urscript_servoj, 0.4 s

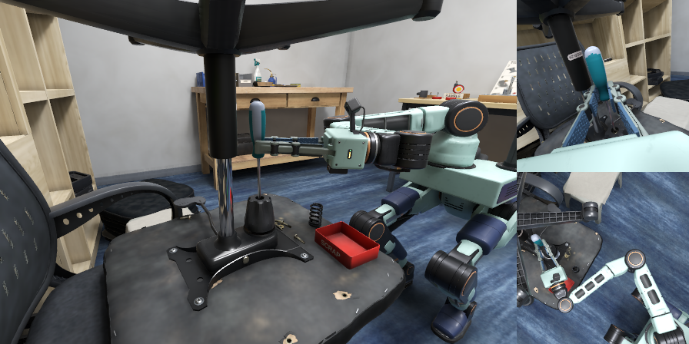R joints 40 98 91 113 -8 -104 85, 700 -29 774, 85 -53 1, -53 -85 1, 21. Torso joints 23. Base. Camera 942 390 886, -45 -83 -33, -88 47 0
servoj([0.7033, 1.7062, 1.5921, 1.9731, -0.1464, -1.8167, 1.4796])
rq_move(216)
set_torso([0.023])
set_base([0.000, 0.000, 0.0000])

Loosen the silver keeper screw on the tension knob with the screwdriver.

servoj([0.8577, 1.7071, 1.5782, 2.0916, -0.1217, -1.6004, 1.4843])
rq_move(255)
set_base([0.000, 0.000, 0.0002])
